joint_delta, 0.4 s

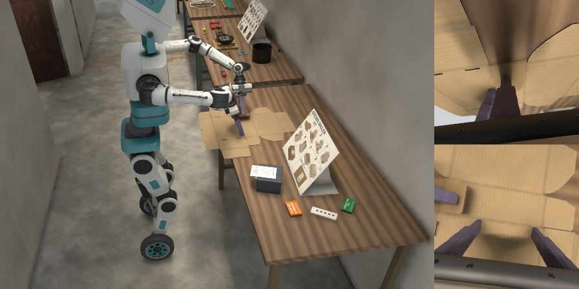R joints 87 17 -109 92 -112 67 -97, 514 -45 838, 30 0 -95, 0 -100 0, 112. L joints 83 29 -108 65 -49 52 -74, 561 74 856, -1 -59 -81, 100 -2 0, 0. Torso joints 386. Base. Camera 87 -1776 2039, 14 79 -60, 98 -18 -1

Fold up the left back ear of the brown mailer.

R491498495493495493500500 L527543484582475476544500 B500500500
